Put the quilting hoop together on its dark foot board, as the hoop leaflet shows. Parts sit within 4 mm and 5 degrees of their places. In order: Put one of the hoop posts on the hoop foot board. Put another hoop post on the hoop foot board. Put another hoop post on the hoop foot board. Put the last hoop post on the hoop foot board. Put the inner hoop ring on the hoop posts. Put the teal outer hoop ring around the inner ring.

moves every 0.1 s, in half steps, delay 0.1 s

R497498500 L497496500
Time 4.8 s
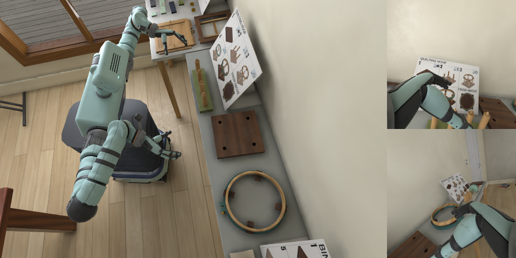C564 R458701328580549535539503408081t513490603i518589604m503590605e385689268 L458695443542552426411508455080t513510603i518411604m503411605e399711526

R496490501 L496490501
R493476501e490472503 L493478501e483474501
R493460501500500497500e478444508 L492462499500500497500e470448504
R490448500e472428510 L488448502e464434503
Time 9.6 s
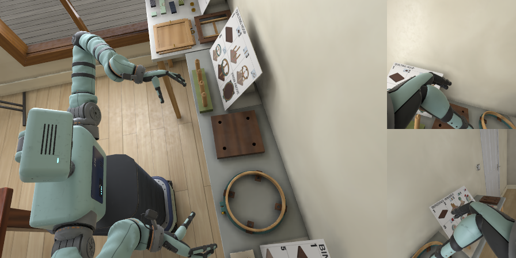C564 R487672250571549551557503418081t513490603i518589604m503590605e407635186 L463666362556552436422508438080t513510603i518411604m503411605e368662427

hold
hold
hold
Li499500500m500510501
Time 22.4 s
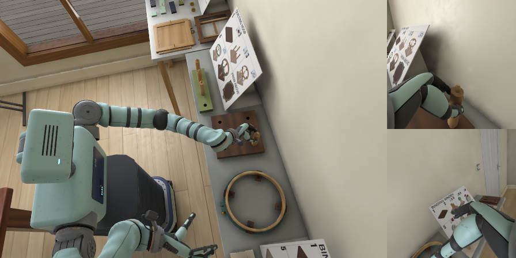C564 R487672250571549551557503418081t513490603i518589604m503590605e406635185 L542732345574564480474500404011t513479604i513447605m505462552e438721365

hold
hold
L498500501
L498504501
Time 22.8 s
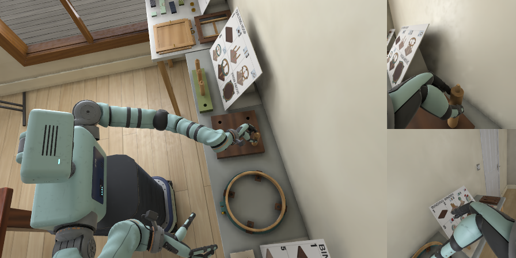C564 R487672250571549551557503418081t513490603i518589604m503590605e406635185 L542733345574564480474500404011t513479604i513447605m505462552e438721365

L498506501500500503500
L498506501
L498504501
L497502503t502490498i501508498
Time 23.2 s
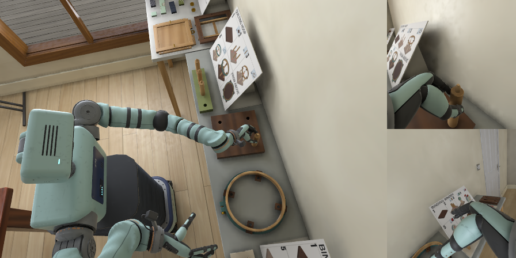C564 R487672250571549551557503418081t513490603i518589604m503590605e406635185 L542735345573565480474499404011t513479604i513447605m505462552e438721364

Lt500497499i500503499
Lt500501500i500499500
Lt499502500i500499500
Li500498500
Lt500502500i500498500
Lt500505500i500493500m500500502
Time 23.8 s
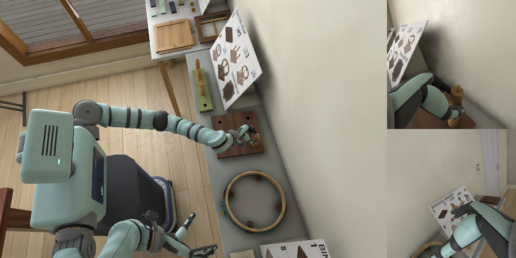C564 R487672250571549551557503418081t513490603i518589604m503590605e406635185 L542736345573565480474499404015t513481605i513445605m505462552e438722364

Lt500508500i500490500m500501505
Lt500506500
Lm500500505
Lm500500505
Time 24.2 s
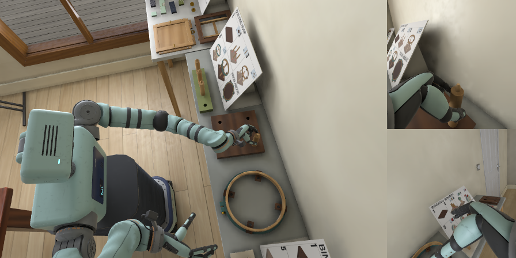C564 R487672250571549551557503418081t513490603i518589604m503590605e406635185 L542736345573565480474499404025t513487605i513436605m505463556e438722364

hold
Lm500501503
hold
Lm500500501
hold
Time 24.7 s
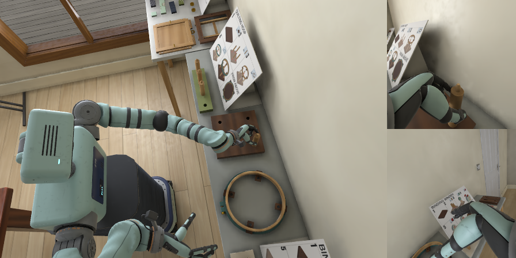C564 R487672250571549551557503418081t513490603i518589604m503590605e406635185 L542736345573565480474499404026t513488605i513434605m505464562e438722364

hold
L479482506
L458466515500498500500
L436462529500492500500
L415464538500486500500e478510562
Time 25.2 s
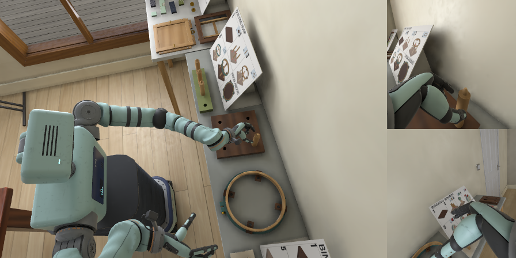C564 R487672250571549551557503418081t513490603i518589604m503590605e406635185 L536731347573565481475499403026t513488605i513434605m505463562e437723368

L407476544500482500500e473508568
L405490551500482500500e468508569
L406496555500482500500e464504570
L408494558500482500500e464494570
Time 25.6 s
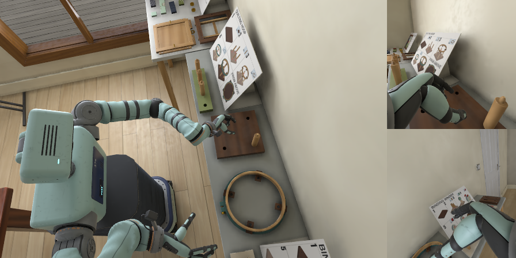C564 R487672250571549551557503418081t513490603i518589604m503590605e406635185 L516728357576565490487500401027t513488605i513434605m505463562e430726383

L415492566500482503500
L420494572500482503500
L427494579500482500500
L432492585500482500500
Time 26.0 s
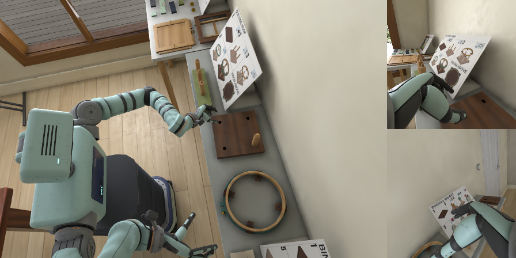C564 R487672250571549551557503418081t513490603i518589604m503590605e406635185 L497727372576565500500499400027t513488605i513434605m505463562e420723399

L438492589501482502500
L442492590501482502500
L443492592500482500500
L444492594500482500500
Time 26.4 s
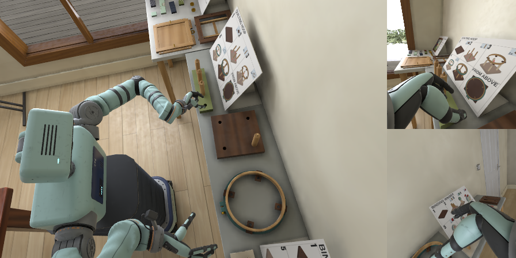C564 R487672250571549551557503418081t513490603i518589604m503590605e407635185 L484725391576565509513499401027t513488605i513434605m505463562e407720413

L447492594502484499500e426490539
L452496590502484499500e430496531
L470504571501484502500e454502514
L489508547501484502500e483504504
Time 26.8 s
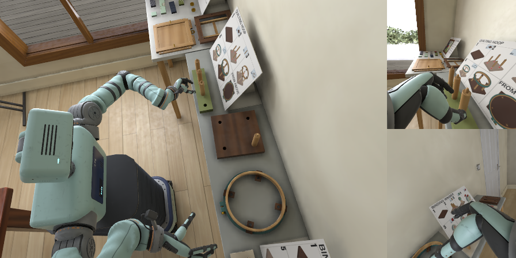C564 R487672250571549551557503418081t513490603i518589604m503590605e407635185 L472725411574564518524499403027t513488605i513434605m505463562e390719421

L497504525e497502500
hold
hold
hold
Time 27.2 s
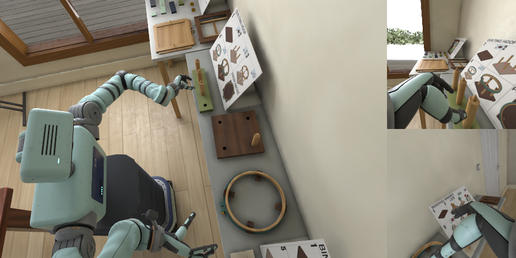C564 R487672250571549551557503418081t513490603i518589604m503590605e407635186 L472726416573565522529500404027t513488605i513434605m505463562e387719421

hold
hold
L499498498
L500498497
hold
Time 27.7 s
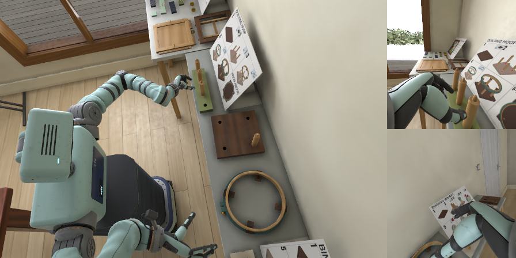C564 R487672250571549551557503418081t513490603i518589604m503590605e407635186 L472726416573565522529500404027t513488605i513434605m505463562e387719421

hold
hold
L514510502
L529524505
L535528505
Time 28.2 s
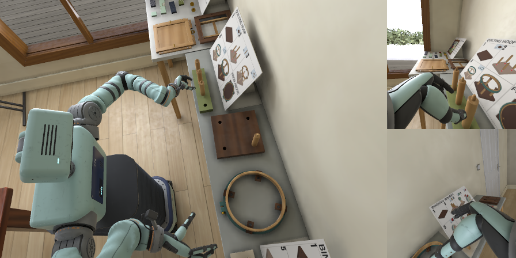C564 R487672250571549551557503418081t513490603i518589604m503590605e407635186 L473728416573565522529500404027t513488605i513434605m505463562e389721420

L535526508
L529524507
L522520505
L513510503
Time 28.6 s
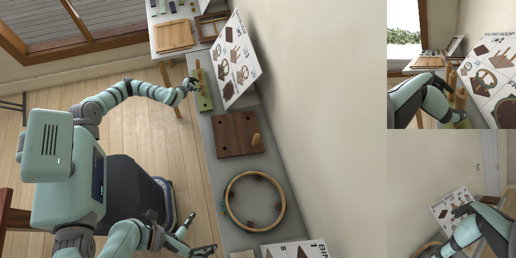C564 R487672250571549551557503418081t513490603i518589604m503590605e407635186 L481734418573565522529500404027t513488605i513434605m505463562e392727415

hold
L497496500
Lt500497500i500503500
Lt500495500i500505500
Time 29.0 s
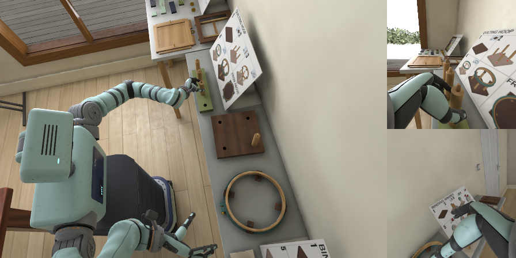C564 R487672250571549551557503418081t513490603i518589604m503590605e407635186 L483736418573565522529500404026t513488605i513434605m505463562e393728414

hold
Lt500495500i500505500
Lt500496500i500505500
Lt499496500
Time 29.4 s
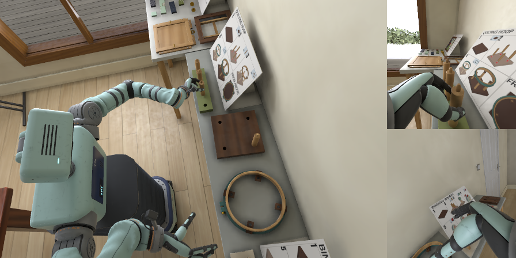C564 R487672250571549551557503418081t513490603i518589604m503590605e407635186 L483736418573565522529500404019t513483605i513439605m505463562e393728414

Lt499496500i499505500
Lt500496500i500505500
Lt500495500i500505500
Lt500499500i500501500
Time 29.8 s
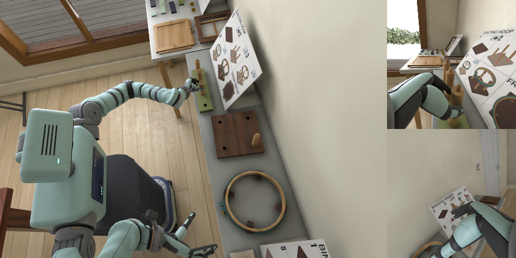C564 R487672250571549551557503418081t513490603i518589604m503590605e407635186 L483736418573565522529500404012t513479605i513444606m505463562e393728414

Lt500495499i500505499
Lt501491497i502510497m500500497
Lt501487496i502513496
hold
